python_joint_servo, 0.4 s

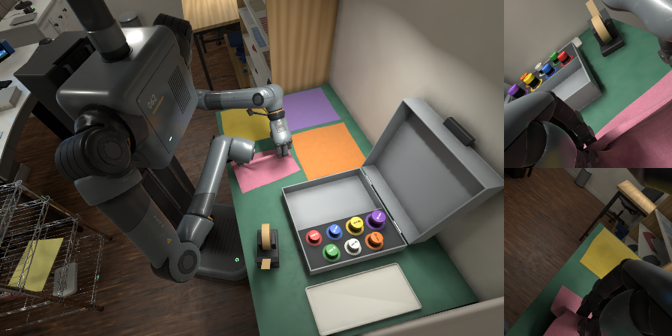R joints 21 28 -76 124 45 -66 -31, 218 99 829, 0 0 -100, -43 90 0, 0, tips 18 46 120, 25 60 125, 6 55 123, -14 43 56. L joints -23 14 -11 129 39 -79 -50, 361 169 829, 1 -2 -100, -47 88 -2, 0, tips 18 -46 120, 25 -61 125, 6 -54 123, -14 -43 56. Torso joints 721. Base. Camera 476 -449 1599, -22 55 -80, 97 19 -13
right.servo_j([0.368, 0.497, -1.324, 2.156, 0.785, -1.148, -0.544])
right.gripper.move(0.000)
right.move_thumb(0.018, 0.046, 0.120)
right.move_index(0.025, 0.060, 0.125)
right.move_middle(0.006, 0.055, 0.123)
right.move_ring(-0.014, 0.043, 0.056)
left.servo_j([-0.405, 0.247, -0.191, 2.258, 0.688, -1.379, -0.868])
left.gripper.move(0.000)
left.move_thumb(0.018, -0.046, 0.120)
left.move_index(0.025, -0.061, 0.125)
left.move_middle(0.006, -0.054, 0.123)
left.move_ring(-0.014, -0.043, 0.056)
torso.move(0.721)
base.move(0.000, 0.000, 0.000)

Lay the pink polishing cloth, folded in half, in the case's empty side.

right.servo_j([0.395, 0.499, -1.296, 2.241, 0.801, -1.224, -0.473])
right.move_thumb(0.021, 0.069, 0.108)
right.move_index(0.024, 0.042, 0.117)
right.move_middle(0.006, 0.043, 0.116)
right.move_ring(-0.013, 0.042, 0.056)
left.servo_j([-0.370, 0.271, -0.183, 2.339, 0.702, -1.478, -0.799])
left.move_thumb(0.021, -0.069, 0.108)
left.move_index(0.023, -0.042, 0.118)
left.move_middle(0.006, -0.043, 0.117)
left.move_ring(-0.013, -0.042, 0.057)
